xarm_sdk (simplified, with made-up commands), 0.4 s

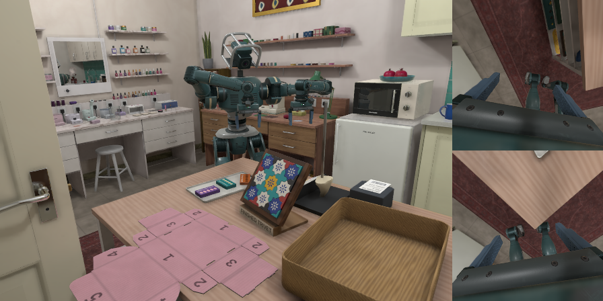R 414 -51 207, 0 0 -100, 0 -100 0, 110. L 400 258 200, 0 0 -100, 0 -100 0, 110. Base. Camera 1973 -447 557, -94 16 -29, 18 98 -4
right.set_servo_cartesian([413.6, -51.4, 206.7, -180.0, 0.0, 0.0])
right.set_gripper_position(850)
left.set_servo_cartesian([400.4, 257.7, 200.1, -180.0, 0.0, 0.0])
left.set_gripper_position(850)
base.move(0.0, 0.0, 0.0)

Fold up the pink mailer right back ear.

right.set_servo_cartesian([413.6, -51.0, 206.7, -180.0, 0.0, 0.0])
left.set_servo_cartesian([400.4, 258.1, 199.9, -180.0, 0.0, 0.0])
base.move(-9.1, -23.6, 1.3)
